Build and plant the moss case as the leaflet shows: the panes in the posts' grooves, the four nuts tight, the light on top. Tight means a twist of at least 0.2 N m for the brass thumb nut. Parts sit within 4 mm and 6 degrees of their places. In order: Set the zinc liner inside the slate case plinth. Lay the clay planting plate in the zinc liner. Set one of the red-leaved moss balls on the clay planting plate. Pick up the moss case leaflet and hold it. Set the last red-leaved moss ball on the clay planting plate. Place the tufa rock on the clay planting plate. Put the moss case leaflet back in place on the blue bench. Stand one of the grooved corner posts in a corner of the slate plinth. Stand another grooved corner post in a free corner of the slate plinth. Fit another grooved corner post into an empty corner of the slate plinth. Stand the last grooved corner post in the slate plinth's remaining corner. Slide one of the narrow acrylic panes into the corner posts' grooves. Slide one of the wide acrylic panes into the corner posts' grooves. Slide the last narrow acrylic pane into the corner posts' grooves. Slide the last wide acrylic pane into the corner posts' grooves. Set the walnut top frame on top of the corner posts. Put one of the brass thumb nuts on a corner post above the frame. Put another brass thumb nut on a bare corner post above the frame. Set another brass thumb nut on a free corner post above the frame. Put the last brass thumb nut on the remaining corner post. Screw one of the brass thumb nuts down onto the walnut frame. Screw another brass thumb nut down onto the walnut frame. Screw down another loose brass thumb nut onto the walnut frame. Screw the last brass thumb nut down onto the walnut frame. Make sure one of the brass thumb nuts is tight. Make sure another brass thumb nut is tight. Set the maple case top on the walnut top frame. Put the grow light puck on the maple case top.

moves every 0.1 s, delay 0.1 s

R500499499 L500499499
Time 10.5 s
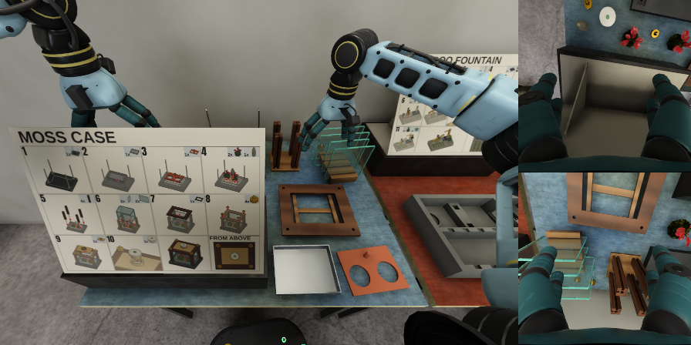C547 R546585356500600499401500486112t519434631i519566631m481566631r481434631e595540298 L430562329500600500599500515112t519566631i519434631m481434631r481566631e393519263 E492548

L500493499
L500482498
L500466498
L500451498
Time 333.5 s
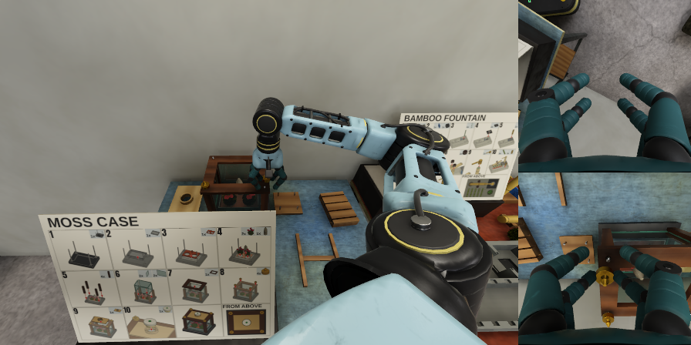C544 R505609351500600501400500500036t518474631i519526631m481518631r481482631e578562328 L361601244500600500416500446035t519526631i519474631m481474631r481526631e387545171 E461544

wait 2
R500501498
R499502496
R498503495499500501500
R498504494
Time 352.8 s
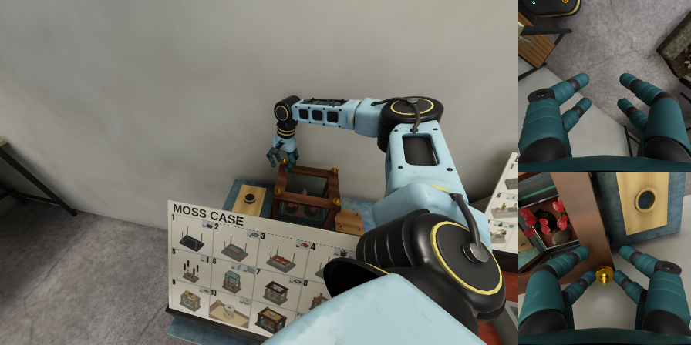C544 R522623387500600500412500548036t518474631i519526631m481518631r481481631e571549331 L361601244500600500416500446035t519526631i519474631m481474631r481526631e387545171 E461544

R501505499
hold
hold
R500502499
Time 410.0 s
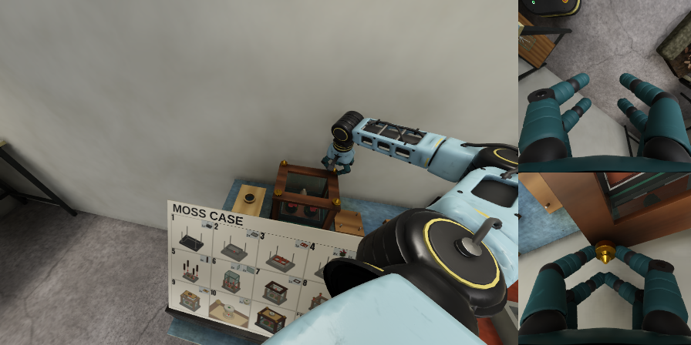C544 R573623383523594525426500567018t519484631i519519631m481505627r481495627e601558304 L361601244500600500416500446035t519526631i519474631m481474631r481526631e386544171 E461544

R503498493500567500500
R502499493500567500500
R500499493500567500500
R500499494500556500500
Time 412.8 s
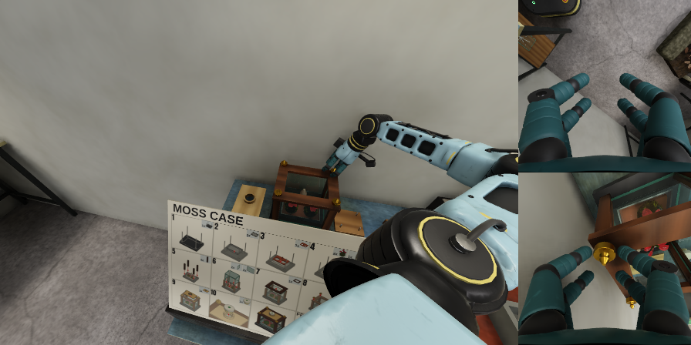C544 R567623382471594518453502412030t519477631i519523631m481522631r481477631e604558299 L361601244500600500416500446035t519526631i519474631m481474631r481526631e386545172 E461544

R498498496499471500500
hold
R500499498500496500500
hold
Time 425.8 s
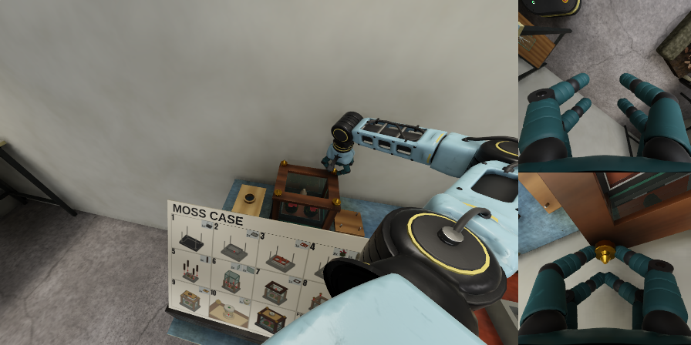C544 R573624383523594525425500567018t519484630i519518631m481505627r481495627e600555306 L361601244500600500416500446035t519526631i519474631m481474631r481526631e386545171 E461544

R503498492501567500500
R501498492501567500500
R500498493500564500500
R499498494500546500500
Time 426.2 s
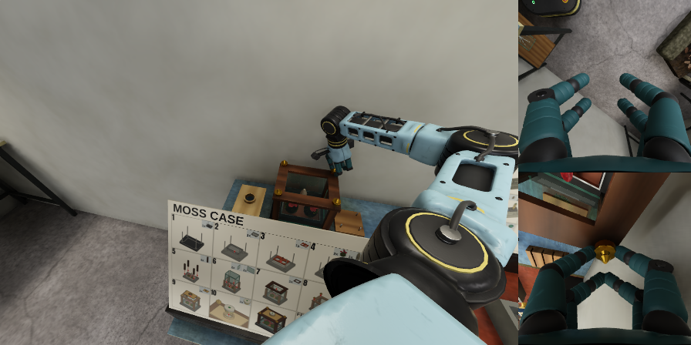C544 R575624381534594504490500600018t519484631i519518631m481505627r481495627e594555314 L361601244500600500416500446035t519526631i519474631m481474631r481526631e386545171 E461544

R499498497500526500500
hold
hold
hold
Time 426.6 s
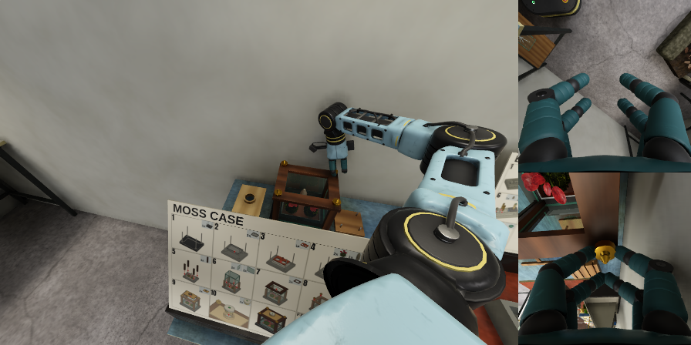C544 R574624379533594490530500595018t519484631i519518631m481505627r481495627e591556318 L361601244500600500416500446035t519526631i519474631m481474631r481526631e386545171 E461544

hold
R501498500501494500500t500514495i500478491m500487493r500513493
R501498501502485500500t501500500i500500499m500499500r500499500
R501498503503466499500t500498500i500502500m500502500r500498500
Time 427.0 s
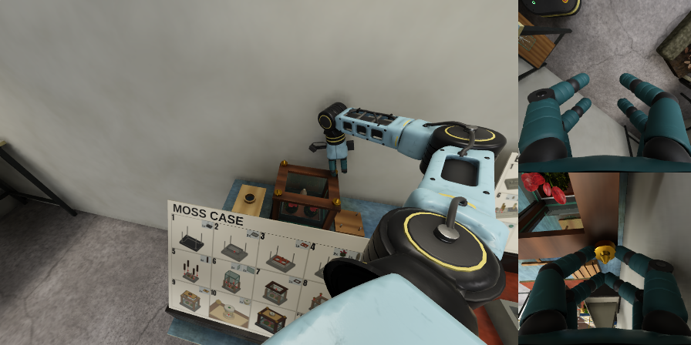C544 R574624379534594491528499596019t519483631i519518631m481505627r481495627e591556318 L361601244500600500416500446035t519526631i519474631m481474631r481526631e386545171 E461544

R501499504503449498500t500497500i500504500m500504500r500496500
R500499505502436497500t499496500i500505500m500509501r500492501
R499499506502431497500t499495500i500504500m500512503r500489503e522500471 Le500500500
R497499506501429497500i500501500m500511503r500489503
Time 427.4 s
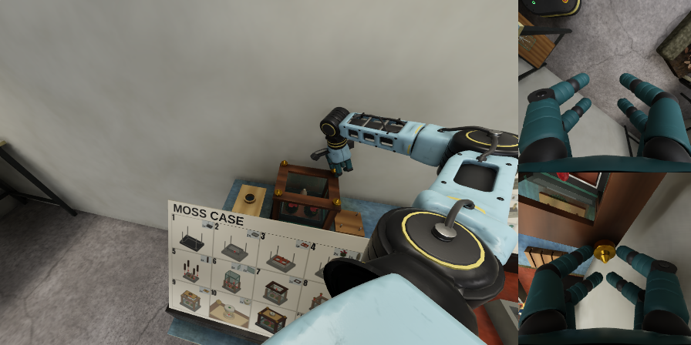C544 R575623381534593513473497596028t519478631i519523631m481511628r481488628e596555313 L361601244500600500416500446035t519526631i519474631m481474631r481526631e386545171 E461544

R495499505501429496500t500499500m500508502r500492502
R493499503500430496500t500501500m500505501r500495501
R493499502500430496500m500503501r500497501e516497473
R492499501499430496500t500501500m500502501e512499476
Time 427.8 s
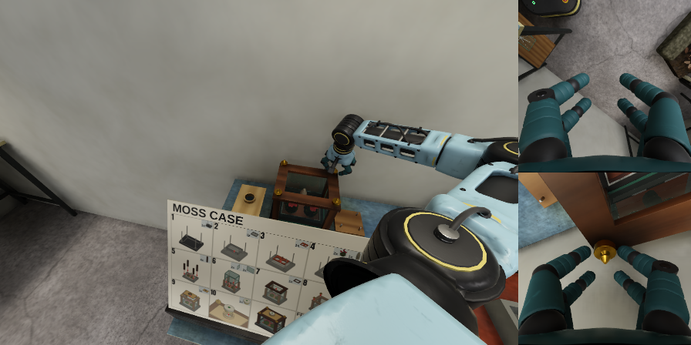C544 R572623384518592535412499548031t519476631i519523631m481521630r481479630e602554303 L361601244500600500416500446035t519526631i519474631m481474631r481526631e386545171 E461544

R493499500499430496500e509501481
R493499498499430496500e506502488
R494500497499430496500
R494499496499429497500
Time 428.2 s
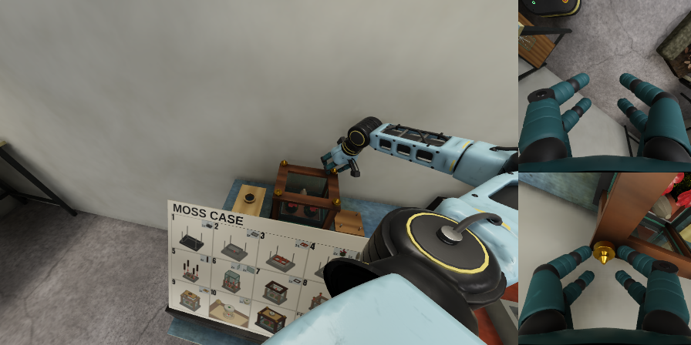C544 R569623384492593537404503473030t519477631i519523631m481522631r481478631e605554297 L361601244500600500416500446035t519526631i519474631m481474631r481526631e386545172 E461544

R495500495498428498500
R496500494497427499500
R497500494496430500500
R498499495497449500500
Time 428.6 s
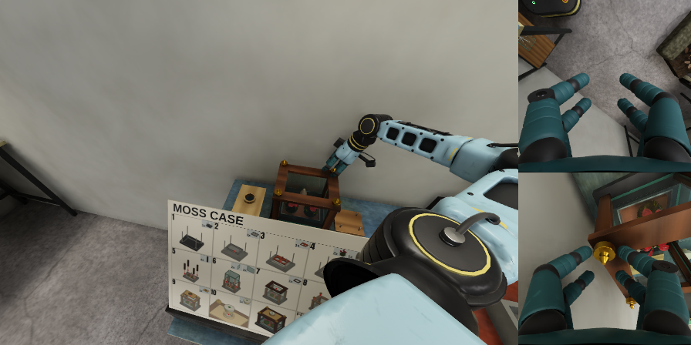C544 R567623382471594518453502412030t519477631i519523631m481522631r481478631e604555299 L361601244500600500416500446035t519526631i519474631m481474631r481526631e386545172 E461544

R498499496499471500500
R499499497500488500500
hold
hold
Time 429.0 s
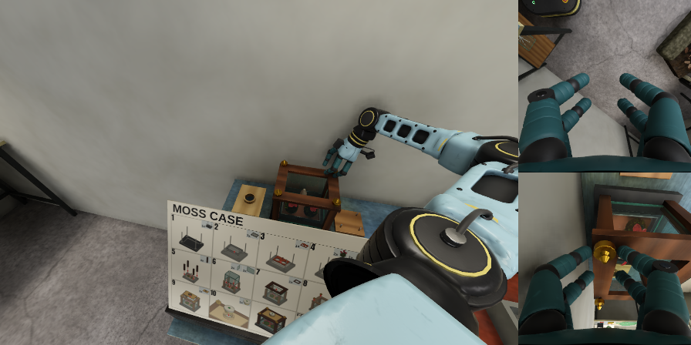C544 R566623381466594505486500401030t519477631i519523631m481522631r481478631e601556304 L361601244500600500416500446035t519526631i519474631m481474631r481526631e386545171 E461544

hold
hold
R500499500500502500500t500505500i500495500m500495500r500505500
R500499500500505500500
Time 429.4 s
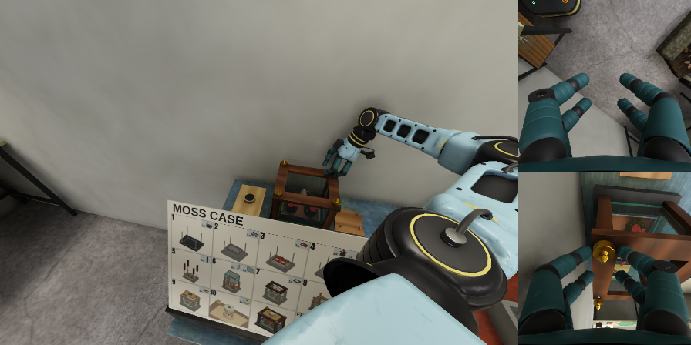C544 R566623381466594505486500401030t519477631i519523631m481522631r481478631e601556305 L361601244500600500416500446035t519526631i519474631m481474631r481526631e386545171 E461544

R500499500500509500500t500505500i500495500m500495500r500505500
R500499500500513500500t500501500i500498500m500495500r500505500
R501499501500521500500i500500499m500495500r500505500
R501499502500530500500t500510496i500485494m500486494r500513494e505502488
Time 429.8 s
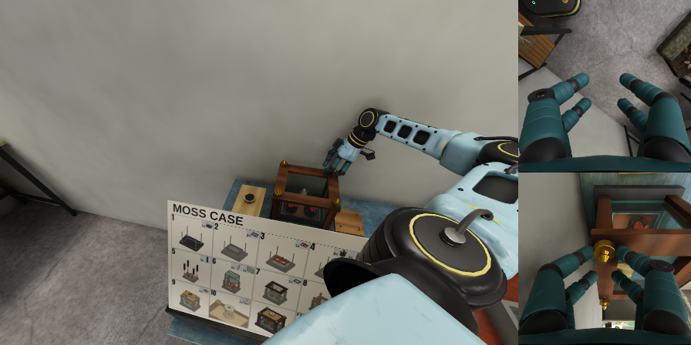C544 R566623382467594508476500403023t519481631i519520632m481516631r481484631e601555304 L361601244500600500416500446035t519526631i519474631m481474631r481526631e386545171 E461544

R502499503501543500500t500520491i500471486m500474486r500525486
R504499504501554500500t500527487i500462478m500468479r500532479
R505498503501561501500t500525488m500476484r500524484
R506498503501565501500t500525488i500462478m500476484
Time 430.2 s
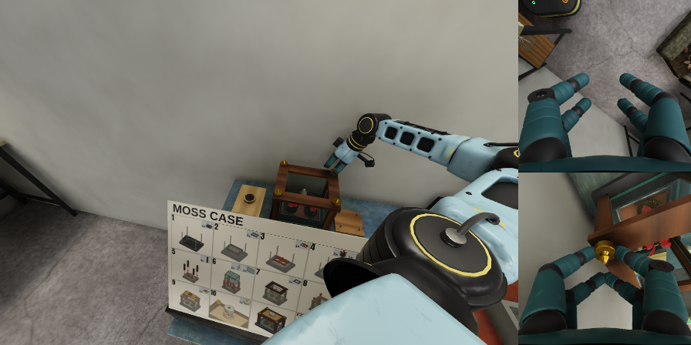C544 R567624383475594523433501425019t519483630i519518631m481505627r481495626e604555300 L361601244500600500416500446035t519526631i519474631m481474631r481526631e386545171 E461544

R507498502501566501500e502496498
R507498501501566501500e499499504
R507498499501567501500e495501510
R507498498501567501500
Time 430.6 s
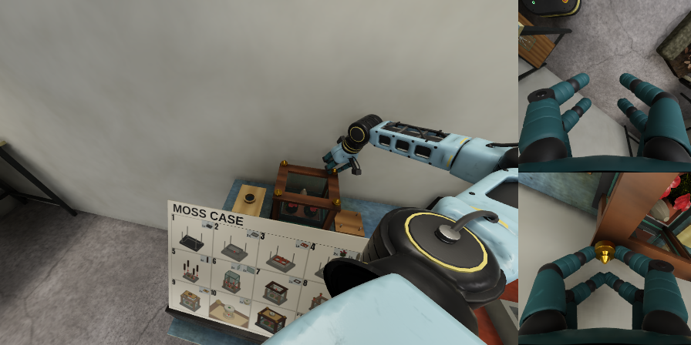C544 R570624384497594534401501489018t519483630i519518631m481505627r481495626e605554298 L361601244500600500416500446035t519526631i519474631m481474631r481526631e386545171 E461544

R507498497501567501500
R507498496500567500500
R506498495500567500500
R505498494500567500500
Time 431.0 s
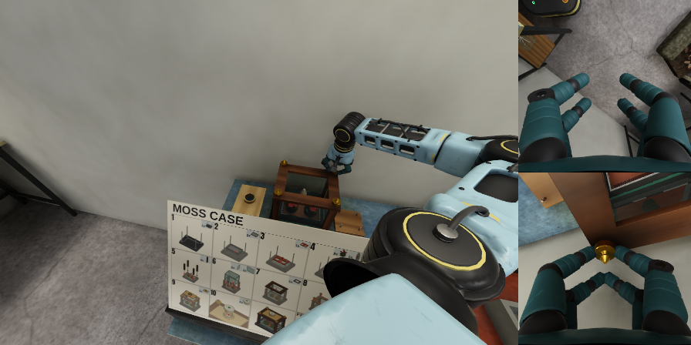C544 R573624384520594527420500559018t519483630i519518631m481505627r481495626e602554304 L361601244500600500416500446035t519526631i519474631m481474631r481526631e386545171 E461544

R504499493501567500500
R503499492501567500500
R502498492501567500500
R500499492500564500500
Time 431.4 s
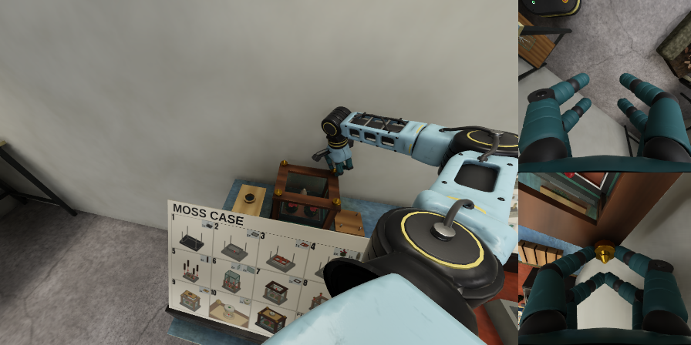C544 R574624381534594507481500598018t519483630i519518631m481505627r481495626e596555312 L361601244500600500416500446035t519526631i519474631m481474631r481526631e386545171 E461544

R500498494500546500500
R500498497500526500500
R500498498
hold
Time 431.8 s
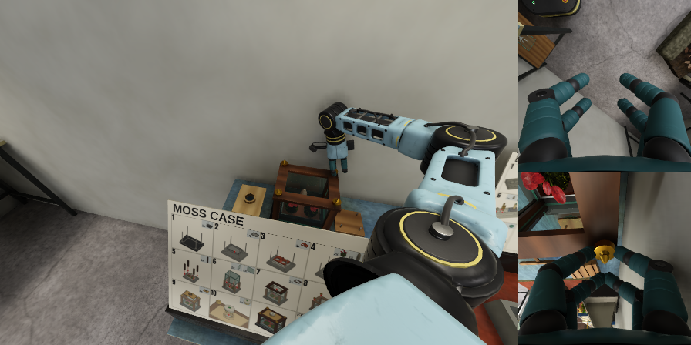C544 R574623379533594490529500596018t519483630i519517631m481505627r481495626e591556318 L361601244500600500416500446035t519526631i519474631m481474631r481526631e387545171 E461544

hold
hold
R501499500501494500500t500513495i500479491m500487493r500513493
R501498500502485500500t500501500i500501500m500499500r500499500
R501498502503467499500t500498500i500502500m500502500r500498500
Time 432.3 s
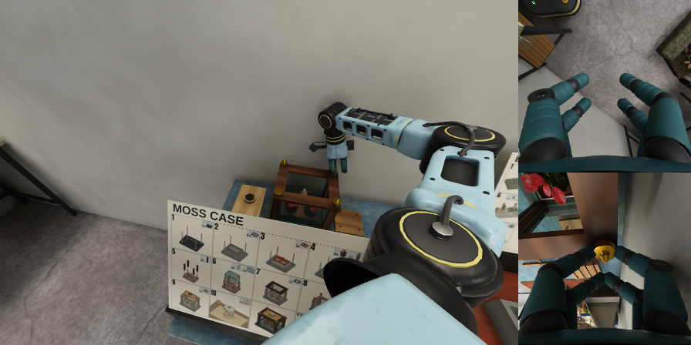C544 R574623379533594490530500596019t519483630i519518631m481505627r481495626e591556318 L361601244500600500416500446035t519526631i519474631m481474631r481526631e386545171 E461544

R501497504503449498500t500497500i500504500m500504500r500496500
R500497505502436497500t500496500i500504500m500504500r500497500e521497475 Le499500501
R498496506502430497500i500503500e522498471
R496496505501429497500i500501500e521498470
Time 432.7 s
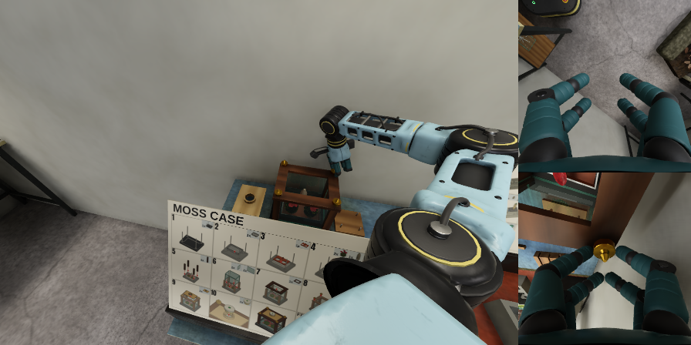C544 R575623381535593509483497598027t519479631i519521631m481509627r481491627e596555312 L361601244500600500416500446035t519526631i519474631m481474631r481526631e386545171 E461544

R494497504500429496500t500501500m500508502r500492502e520498470
R494496503500430496500t500501500m500510503r500490503
R493497502500430496500t499500500m500510503r500490503
R493496501500430496500t500499500m500507502
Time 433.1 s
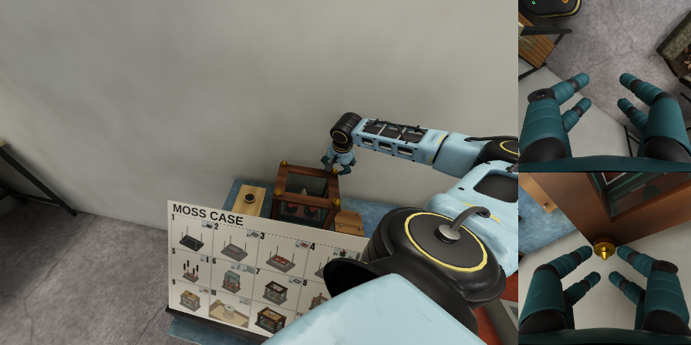C544 R573622384521592533418498557029t519478631i519523631m481515629r481485629e602554303 L361601244500600500416500446035t519526631i519474631m481474631r481526631e386545171 E461544

R493496500500430496500r500496501e509498481
R493496499499430496500e505501488
R493497498499430496500m500502500e502504495
R494497496498429497500e499505503
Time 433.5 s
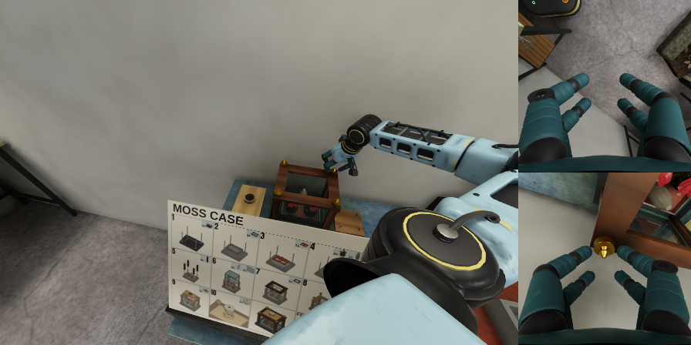C544 R570621384495592538402502482029t519477631i519523631m481521631r481478630e605553296 L361601244500600500416500446035t519526631i519474631m481474631r481526631e386545172 E461544

R495497495498428497500e495505512
R496497494497427499500e490505521
R497497493496430500500e486504527
R497497494497449501500e488503523
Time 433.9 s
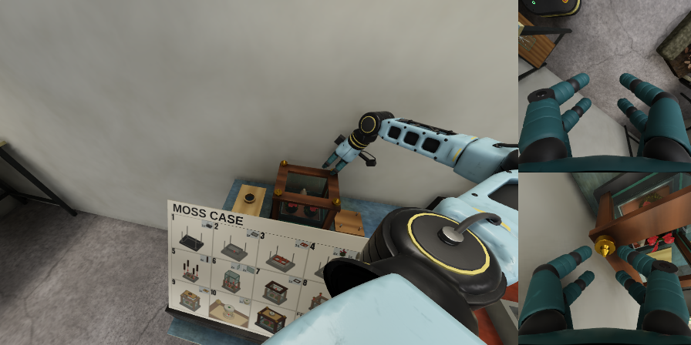C544 R567621383473594522444503417030t519477631i519523631m481523631r481478631e604555299 L361601244500600500416500446035t519526631i519474631m481474631r481526631e386545172 E461544

R498497496498471501500
hold
hold
hold
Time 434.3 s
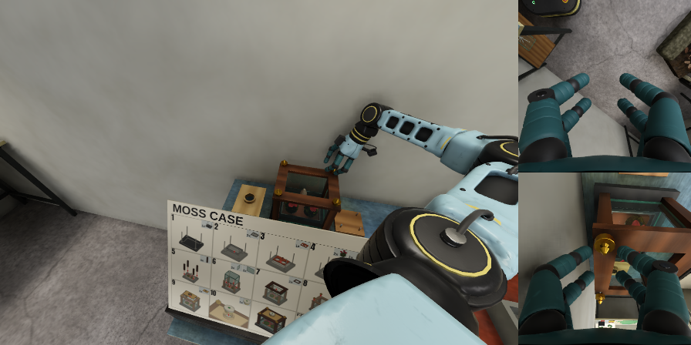C544 R566620381466594505485500401030t519477631i519523631m481523631r481478631e601555304 L361601244500600500416500446035t519526631i519474631m481474631r481526631e386545171 E461544

hold
R500500500501502499500t500504500i500495500m500496500r500504500
R500500500500504499500
R500500500500508500500t500504500i500495500m500496500
